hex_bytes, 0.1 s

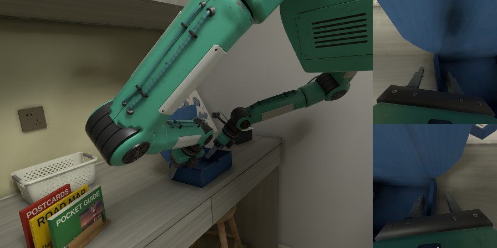R 76 370 1040, -61 75 27, 40 0 92, 54. L -58 371 862, -39 81 43, 79 6 61, 56. Base. Camera 412, -2 22 98, 100 8 0

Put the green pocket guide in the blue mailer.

8707FA71D80080080082F8697FE70D8008008007D7800800800
